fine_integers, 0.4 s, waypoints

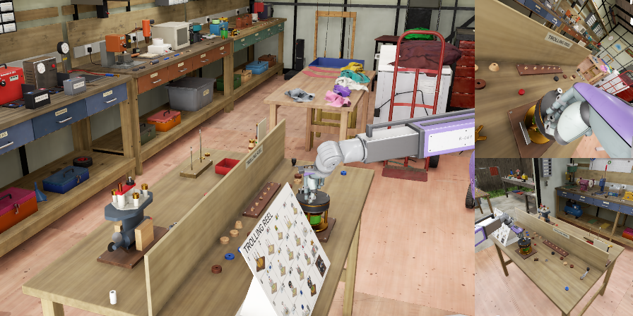R 658 256 144, 0 1 -100, 53 -85 0, 9, tips 16 35 121, 24 60 122, 6 58 122, -8 29 69, -16 30 60. Base. Camera 333 1837 907, 33 -87 -36, -94 -35 0
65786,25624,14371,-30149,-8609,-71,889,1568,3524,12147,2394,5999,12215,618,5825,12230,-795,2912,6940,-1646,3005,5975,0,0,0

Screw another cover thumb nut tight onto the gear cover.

65916,25568,14454,-31475,983,88,0,1668,4927,11645,2274,5442,12065,618,5229,12029,-792,2792,6474,-1654,3103,5725,-1,-3,-1
